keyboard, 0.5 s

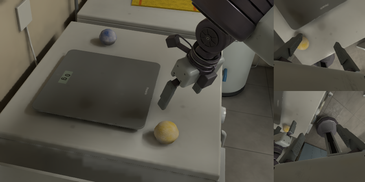R 319 389 758, 0 100 0, 84 0 55, 104. L 139 540 662, -18 95 25, 81 0 59, 104. Camera 632, 4 63 78, 100 -6 0

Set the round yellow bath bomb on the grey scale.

L> a22 f35 s58
